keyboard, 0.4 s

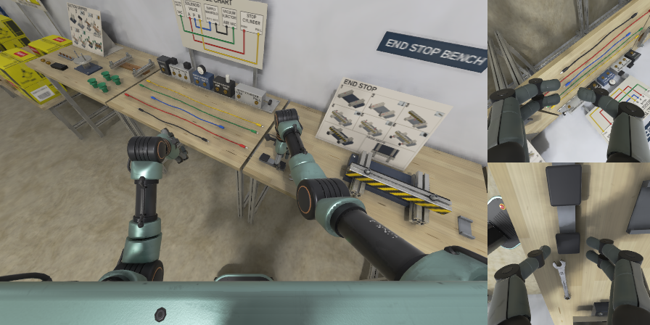R 169 673 488, 9 99 -5, 50 0 86, 54, tips 0 -37 145, 12 34 146, -12 35 146. L -250 535 465, -2 72 70, -50 -61 61, 23, tips 0 21 130, 12 -19 131, -12 -19 130. Base. Head 0 54. Camera 1572, 0 81 58, 100 0 0

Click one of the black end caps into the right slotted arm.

R> f13
